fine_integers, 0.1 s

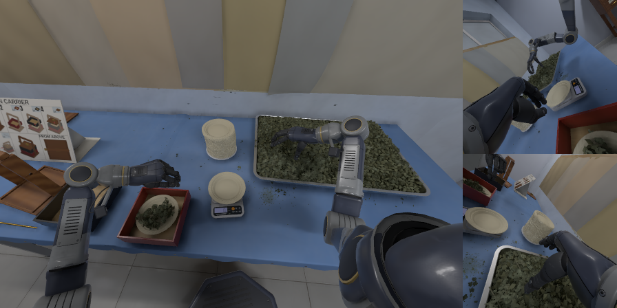R 518 -324 909, 20 25 -95, 60 73 32, 94, tips 15 -8 124, 21 100 126, 4 102 125, -12 102 122, -28 99 105. L 454 112 901, 16 -49 -86, 1 87 -50, 4, tips 15 -37 125, 23 -56 126, 6 -56 125, -10 -40 66, -22 -39 60. Base. Head -12 47. Camera 111 -17 1383, 67 -14 -73, -21 -98 0
51782,-32432,90878,10111,28221,4693,9393,1487,-830,12394,2091,9975,12613,385,10152,12549,-1223,10233,12188,-2756,9899,10513,45389,11222,90073,-398,28858,-7721,366,1463,-3746,12477,2336,-5591,12584,645,-5633,12529,-980,-4006,6629,-2155,-3931,5990,0,0,0,-2092,8189

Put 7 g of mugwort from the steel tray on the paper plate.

55278,-36445,91399,11172,28175,2891,9420,1479,-793,12436,2103,10173,12609,380,10146,12504,-1228,10236,12184,-2808,10110,10396,45416,11218,90055,-393,28861,-7727,366,1461,-3831,12477,2337,-5588,12583,643,-5639,12530,-987,-3944,6631,-2141,-3935,5989,23,-6,2,-2084,8188
